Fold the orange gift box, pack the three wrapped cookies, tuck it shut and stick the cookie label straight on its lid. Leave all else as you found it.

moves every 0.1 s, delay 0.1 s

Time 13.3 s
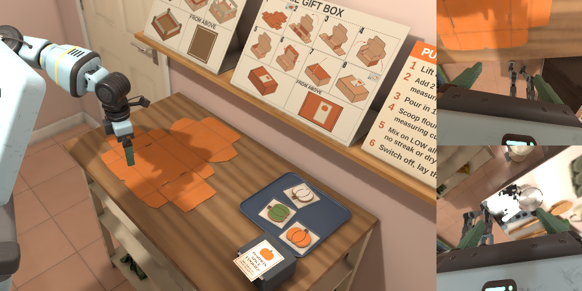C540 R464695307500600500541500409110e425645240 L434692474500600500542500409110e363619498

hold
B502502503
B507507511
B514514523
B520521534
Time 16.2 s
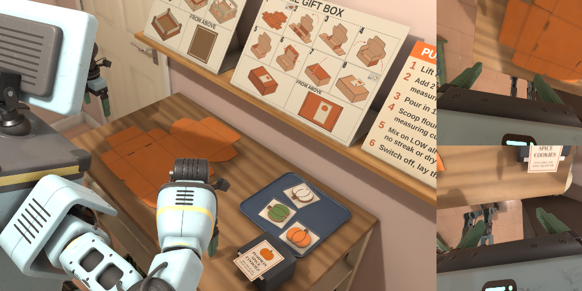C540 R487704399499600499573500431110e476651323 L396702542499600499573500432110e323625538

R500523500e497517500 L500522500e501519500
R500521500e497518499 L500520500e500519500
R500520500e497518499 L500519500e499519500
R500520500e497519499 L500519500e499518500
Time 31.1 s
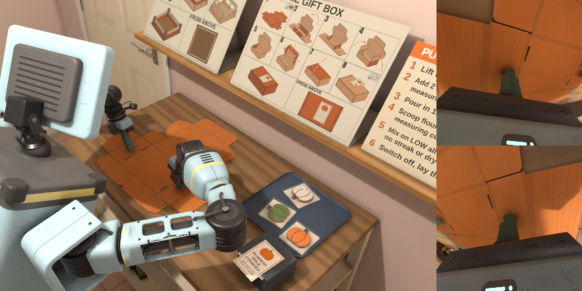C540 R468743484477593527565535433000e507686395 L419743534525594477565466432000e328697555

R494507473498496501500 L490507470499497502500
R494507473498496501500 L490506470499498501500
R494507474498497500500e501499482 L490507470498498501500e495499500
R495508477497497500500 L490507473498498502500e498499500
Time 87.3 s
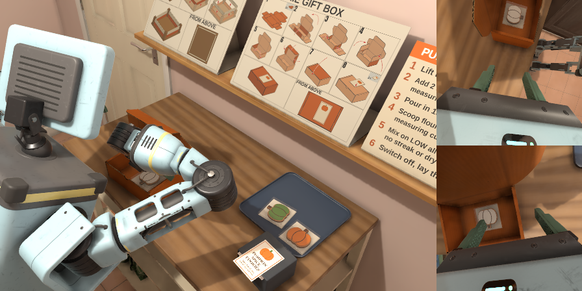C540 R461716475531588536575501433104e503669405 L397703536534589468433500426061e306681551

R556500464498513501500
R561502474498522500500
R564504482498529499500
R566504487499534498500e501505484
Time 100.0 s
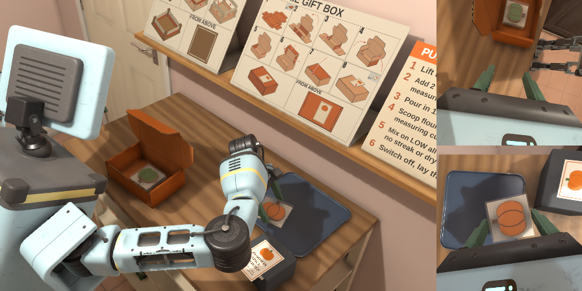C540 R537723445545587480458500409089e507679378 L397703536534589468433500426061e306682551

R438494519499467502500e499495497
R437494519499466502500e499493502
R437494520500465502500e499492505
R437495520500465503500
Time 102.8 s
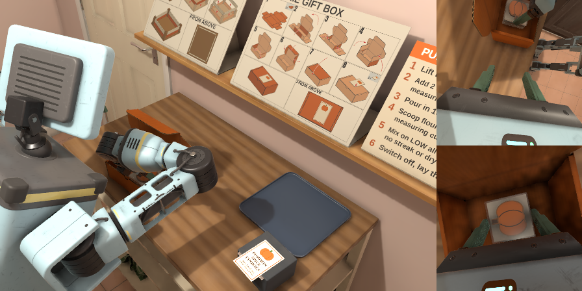C540 R441736496534586538574500433090e489677437 L397703536534589469433500426061e306682551

hold
hold
hold
hold
R500488500
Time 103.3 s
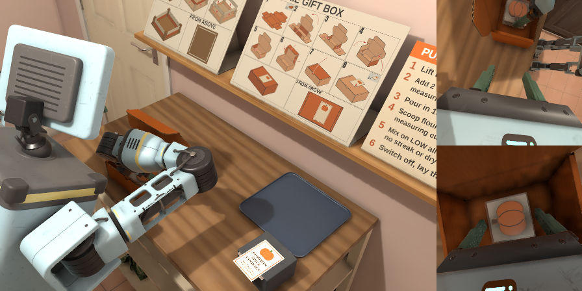C540 R441736496533586538575500433104e489677437 L397703536534589469433500426061e306682551

R500475498
R502460492499498501500
R507451484498493501500e510472475
R521459471495483503500
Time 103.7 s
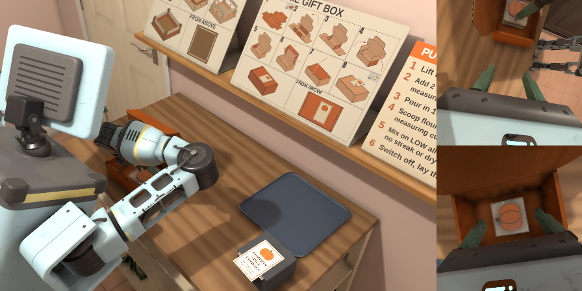C540 R442720493531587538577500437104e491668431 L397703536534588468433500426061e306682551

R534475460493473505488
R540485457493468505500
R539488460493467504500
R536489465495467503489
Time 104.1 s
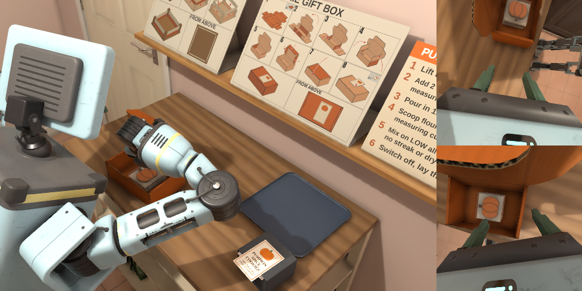C540 R457711476508592538597501476092e505672399 L397703536534589469433500426061e306682551

R533490472499466502500
R531490477502465501500
R531490480504464501491e501527462 Le500499500
R531491481505464501500e500534475
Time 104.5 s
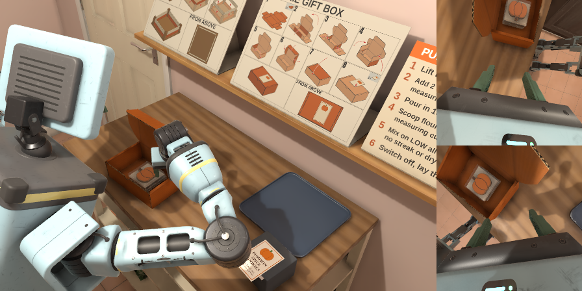C540 R471706465486592538596504527072e507682377 L397703536534589469433500426061e306682551

R531492481506463500488e499531483
R528492483506465500500
R523493486505470500500
R514496491503482500500
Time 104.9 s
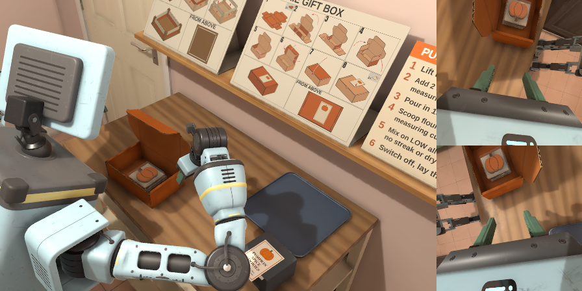C540 R484703457465588533569500573060e507691371 L397702536534589469433500426061e306681551

R505498497501493500500
R501500500
hold
hold
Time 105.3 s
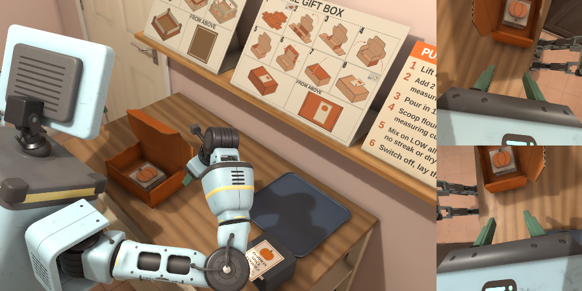C540 R484702457464588532567500575060e507691371 L397703536534589469433500426061e306681551

B494499500
B481499502
B465498503
B452497504
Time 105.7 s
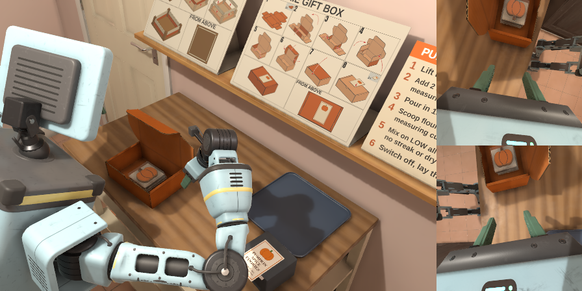C540 R480703453464588531566500575060e502691366 L392703531534589468433499426061e301681545

B444496504
B442496505
B446496505
B454497504
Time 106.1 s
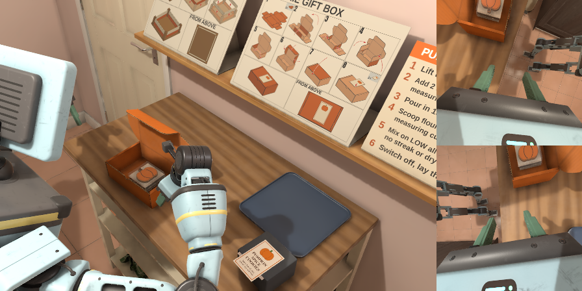C540 R463702434464588531565500576060e488691349 L375702512535589469434500425061e284681525

B465497503
B480498501
hold
hold
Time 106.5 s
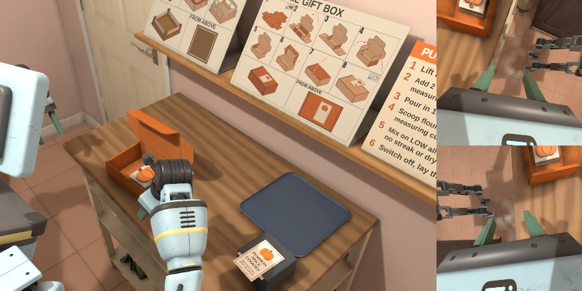C540 R457702426464588531565499576060e481691341 L368702503535589470434500425061e277681516

hold
hold
hold
hold
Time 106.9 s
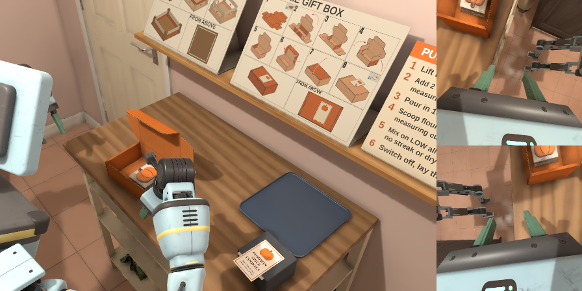C540 R457702427464588531565500576060e482691342 L368702504535589469434500425061e277681517

hold
R504498508 L508498506
R509495518 L517495512
R518492533500501499500 L532492523501500500500
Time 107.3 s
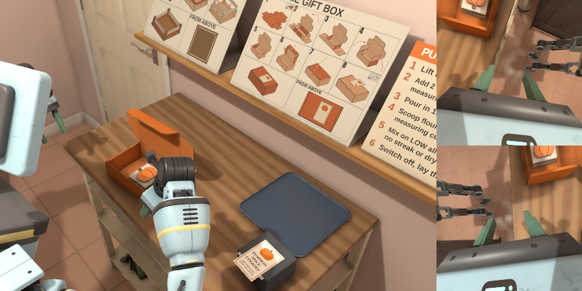C540 R459701431464588531565500576060e482691346 L372701507535589469434500425061e281681518

R524489544500502499503 L544489531501500499503
R527487551500502499500 L550487535501500499500
R528486553501502498500e495484552 L551486536e556486504
R528486553501502498500e491480551 L551486535502500499500e556481499
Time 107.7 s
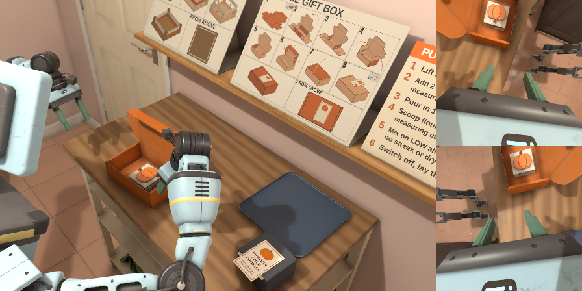C540 R470696451466589532567499574063e482687367 L392696521535589470434501425064e303677521

R527487551501502498504e486480550 L549487534503500499504
R520490548501501498500e483481548 L547490528
R514494546501500497500 L545493522503500499500
R511498541500500497503 L540497516503501500500
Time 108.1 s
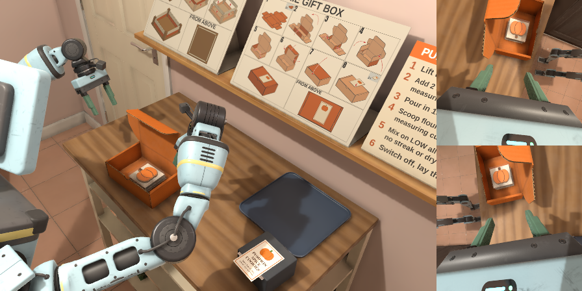C540 R480692474469589532567497574070e475678389 L414692533535589472433503426068e327671517

R506497532 L533496510
R503499521501500498500 L523499505502500499500
R502499510 L511499503502500499503
hold
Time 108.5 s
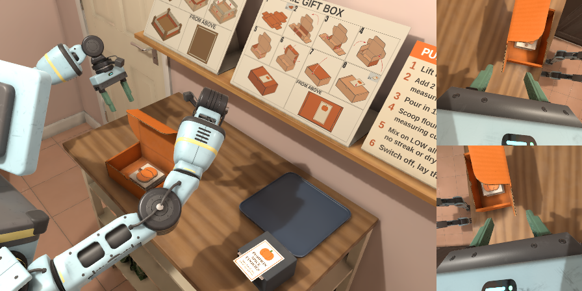C540 R481691482470590532567495574070e468673399 L422691535535590474433505426071e341668511

hold
hold
hold
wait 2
R498506503 L502506498
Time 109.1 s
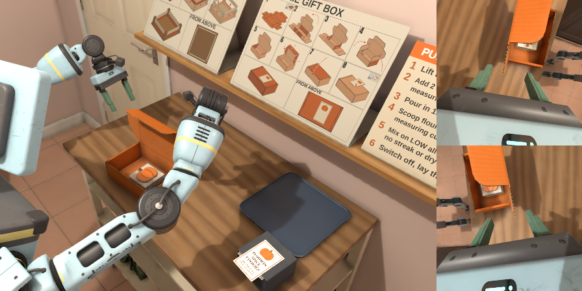C540 R481691482471590533567495574070e468674399 L422691536536590474433505426071e341668511

R496512505500500500493 L505512497500500500493
R494516507 L506517497
R495517508501500500486 L506517496500500500485
R495515506501500499500 L505515496501500499500
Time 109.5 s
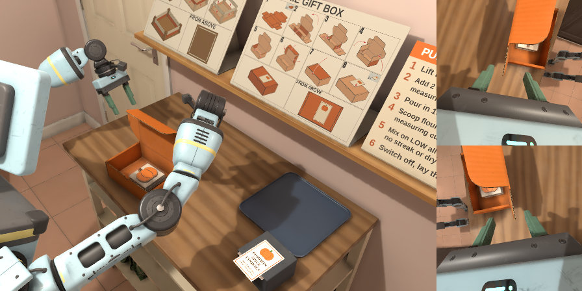C540 R479697484471590533567495574056e469678400 L424697534536590474433505426057e341672512

R496510503501500499460 L503510497501500499460
R497505501501500499460 L501505498500500499460
R499501500500500500465 L501501498500500500465
hold
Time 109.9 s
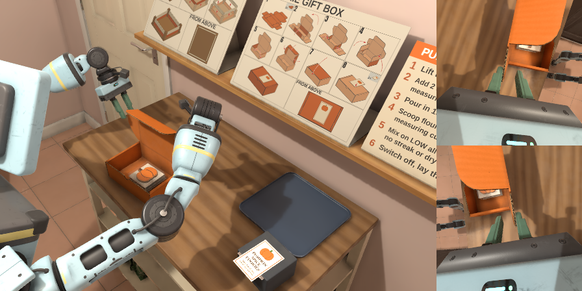C540 R478700485472590534567493574013e469680399 L425700533537590475433507426013e339674513

R500500500500500500500 L500500500
hold
R499500500501502500500 L500500500500498499500
R497500497501513500500 L498500497500487499500
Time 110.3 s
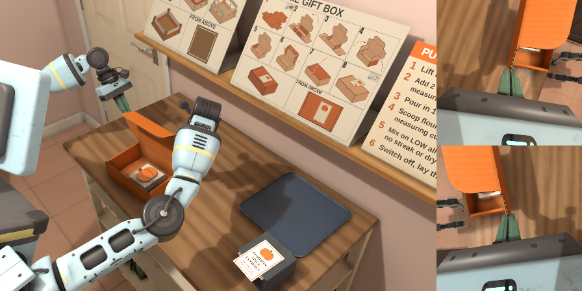C540 R478700485472590534567493574002e470680398 L425700533536590475433507426002e339674513

R493501495502525501500e517510470 L495501492500474498500
R489501493503533501500e518510467 L494501488500467496500
R487501493504536501500e515507470 L494502486500464495500e463496510
R487502494505537501500 L496502486499463495500
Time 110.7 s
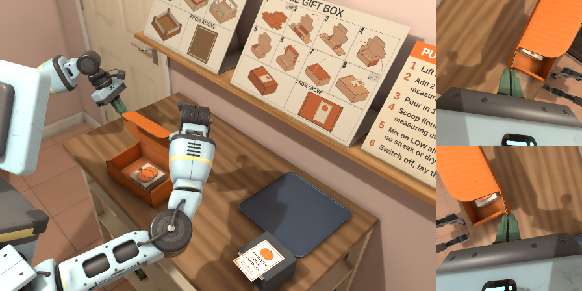C540 R474701482490587548593491536002e477685385 L423701529549587495473510404002e323674519

R486502496505536501500e505505487 L497502486499464494500
R486504496505536501500e500516501 L497504485499465494500
R486504497506536501500e497523509 L498504485499465493500
R487505499508536501500e495519514 L500505486499465491500e508506501
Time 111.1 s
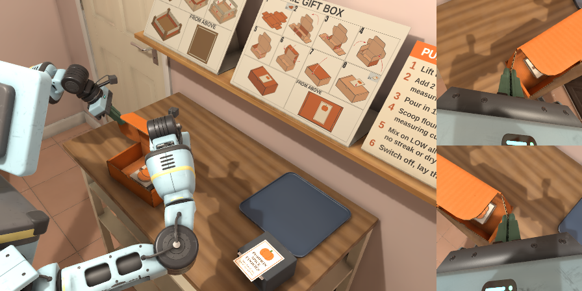C540 R468702481514583554599490489002e478690383 L422702523552583519520510403002e317670519

R488505499509535501500 L501505486500465490500e518520501
R486508499513536500500e496503510 L500508485501464486500e523533501
R484511497518537498500e491513518 L499511483504464481500e526535498
R485515493521528494500e491528513 L495515484508472479500
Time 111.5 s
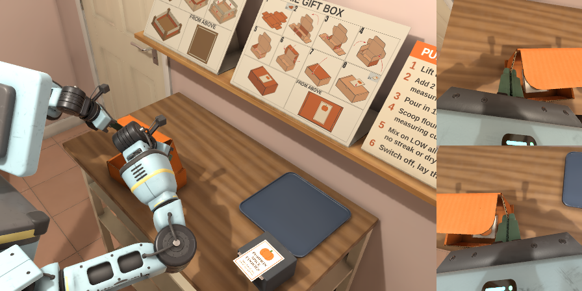C540 R461704481543572555580497440002e475695390 L422704516550572548567503426002e327681519

R488519490522515488500 L491519487514485479500
R491522488521506484500 L489522490518494480500
R493523488519502482500 L488523492519498482500
R495521490515501484500 L490521495517500485500
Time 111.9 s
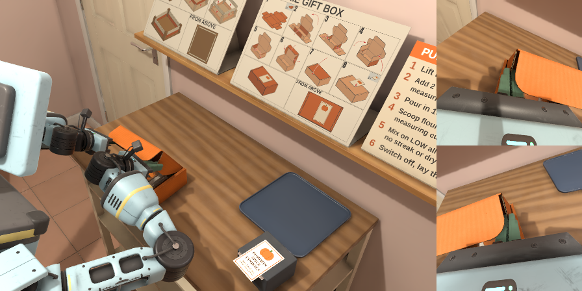C540 R455712477564542564568507427002e474708387 L419712509558542570579494439002e327692519

R498517492512500487500 L492518497514500489500
R501511495507500492500e501507492 L494512500508500494500
hold
R503501499
